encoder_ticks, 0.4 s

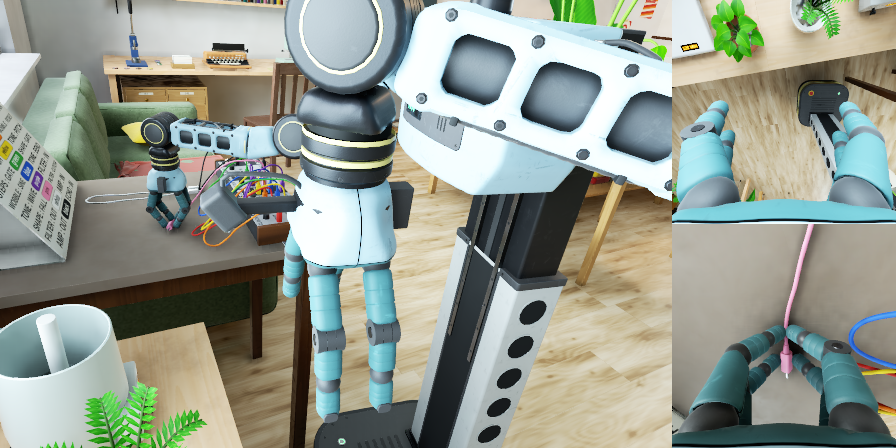R joints 40 5 27 53 -14 -91 167, 540 -398 16, 0 -1 -100, -98 20 0, 0, tips 18 -5 132, 19 10 132, -19 17 132, -19 -11 132. L joints 90 88 -78 123 -83 100 -55, 366 364 290, 0 0 -100, 0 -100 0, 112, tips 19 66 131, 19 -66 131, -19 -66 131, -19 66 131. Torso joints 759. Base. Camera 453 622 525, -28 -85 -46, -96 27 8
2503,2110,2360,2648,1888,1011,3945,0,18,-5,132,19,10,132,-19,17,132,-19,-11,132,3072,3051,1165,3443,1100,3191,1423,112,19,66,131,19,-66,131,-19,-66,131,-19,66,131,759,0,0,2048

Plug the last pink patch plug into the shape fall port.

2499,2109,2360,2647,1885,1017,3949,0,19,11,125,19,-12,122,-19,-4,124,-19,7,123,3073,3044,1166,3440,1101,3194,1427,112,19,66,131,19,-66,131,-19,-66,131,-19,66,131,758,0,0,2048
